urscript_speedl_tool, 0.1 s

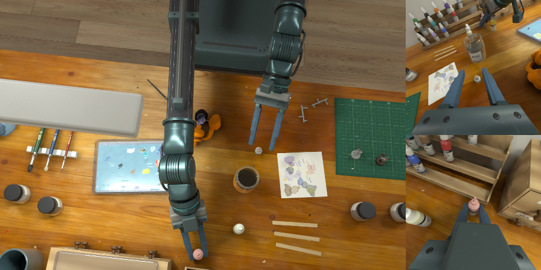R -14 928 -25, 18 65 -74, -97 1 -23, 23. L 149 898 243, -18 53 -83, -92 20 33, 42. Camera 955, 0 96 28, 100 0 0

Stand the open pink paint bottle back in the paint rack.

speedl(in_tool([0.000, 0.000, 0.000, 0.00, 0.00, 0.00]), a=5) # right
rq_move(101) # right
speedl(in_tool([0.000, 0.000, 0.000, 0.00, 0.00, 0.00]), a=5) # left
rq_move(122) # left
